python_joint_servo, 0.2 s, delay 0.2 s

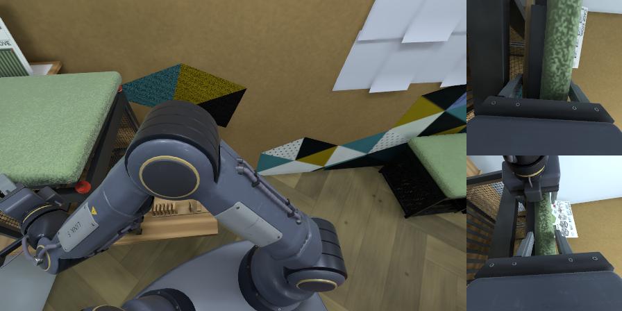R joints -61 59 9 93 -137 58 51, 417 335 464, 83 55 -5, 8 -2 100, 44. L joints 40 16 -7 115 120 58 -69, 511 465 444, 100 -1 -6, 6 -2 100, 86. Torso joints 578. Base. Camera 40 -24 881, 53 -22 -82, -38 -92 0
right.servo_j([-1.068, 1.022, 0.149, 1.628, -2.396, 1.016, 0.889])
right.gripper.move(0.044)
left.servo_j([0.698, 0.281, -0.130, 2.012, 2.102, 1.004, -1.207])
left.gripper.move(0.086)
torso.move(0.578)
base.move(0.000, 0.000, 0.000)

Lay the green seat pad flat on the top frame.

right.servo_j([-1.070, 1.025, 0.143, 1.629, -2.408, 1.024, 0.884])
right.gripper.move(0.029)
left.servo_j([0.822, 0.141, -0.226, 2.173, 1.927, 1.164, -1.158])
